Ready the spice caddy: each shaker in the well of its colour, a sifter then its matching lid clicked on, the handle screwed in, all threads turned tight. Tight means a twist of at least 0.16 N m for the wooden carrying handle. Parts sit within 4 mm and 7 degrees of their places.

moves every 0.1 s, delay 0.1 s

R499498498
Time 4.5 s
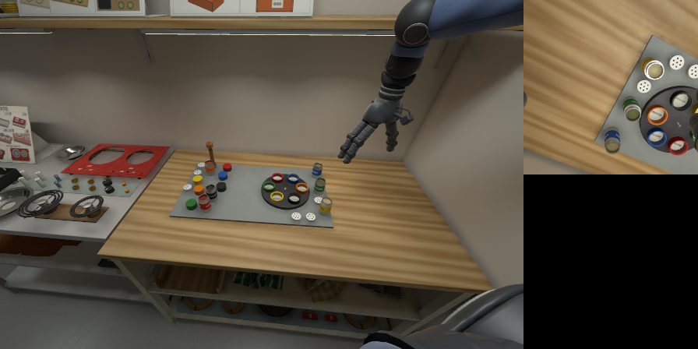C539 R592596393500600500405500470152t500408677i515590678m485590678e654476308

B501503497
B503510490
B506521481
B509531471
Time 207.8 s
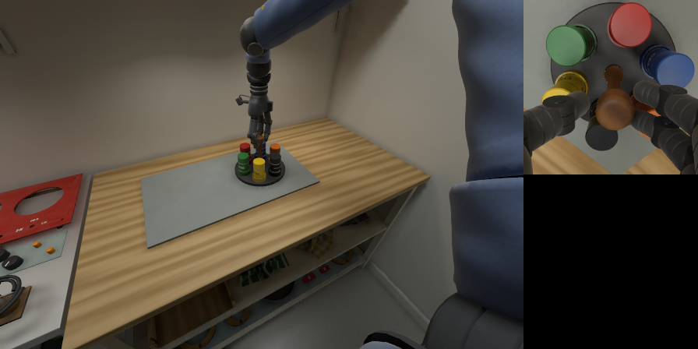C539 R501603426500600500538500592039t500469677i515530678m485531678e576469356

R500499499500502500500t500511497i500491498m500491498e508513509
R499499498500502500500t500505500i500494500m500494500e506512508
R499498499501503500500t500503501i500496500m500496500e506511508
R499498499501508499500t500503499i500497499m500497499e506512508
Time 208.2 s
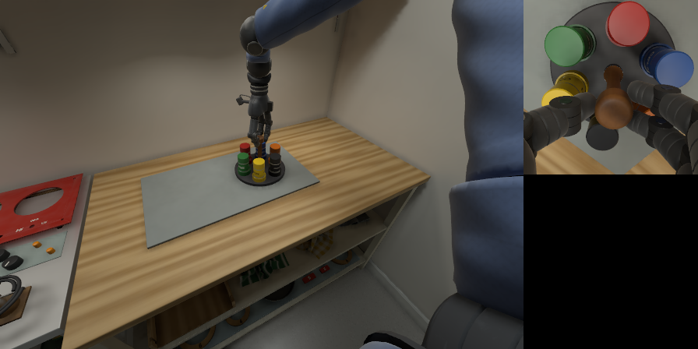C539 R501603426499600500541501591025t500476676i515524678m485524678e580473358

R499499499500524499500t500513495i500490496m500490496
R498499499499541500500t500522490i500484493m500483493
R498498499500550500500i500483493
R498498499500551500500t500523490i500482493m500481493
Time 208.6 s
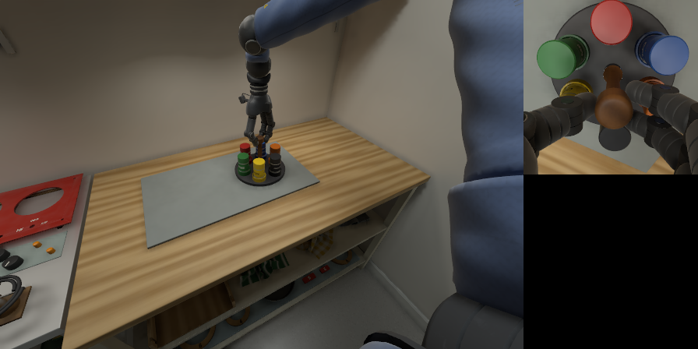C539 R501603426500600500575500567023t500477675i515522677m485523677e584479362

R498498500500552500500i500482494e506517510
R499498500500552499500
R499498500500551499500m500482494
R499498500500551500500
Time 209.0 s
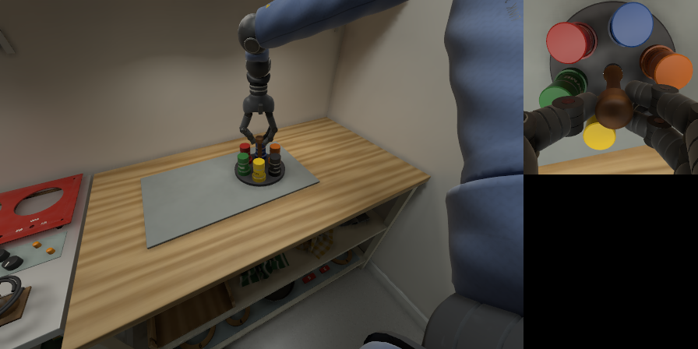C539 R501603427500600500599500489022t500478675i515522677m485523677e587486365

R500498500500552500500e506516508
R500498500500552500500
R500498500500552500500
R500497500500552500500e504515507
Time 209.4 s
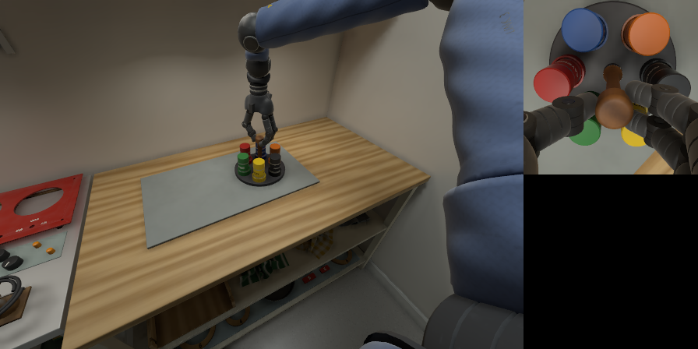C539 R501604427500600500572500431022t500478675i515522677m485523677e590492368

R500498499500552499500
R500498499500552499500
R500497499500552500500e504514506
R501497499500552500500
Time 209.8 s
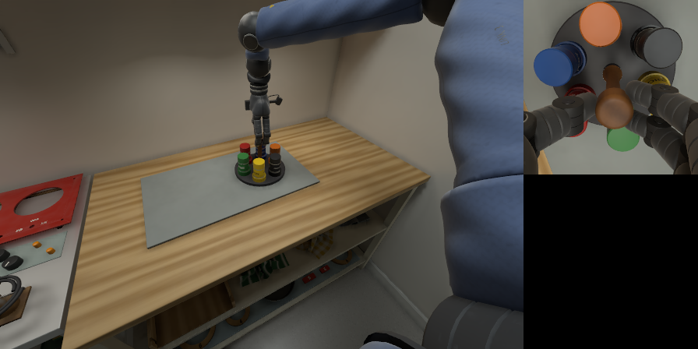C539 R501604427500600500505500400022t500478675i515522677m485523678e592497370

R500497499500550500500
R500497499500549500500e503512505
R500497498500550500500
R500497498500550499500
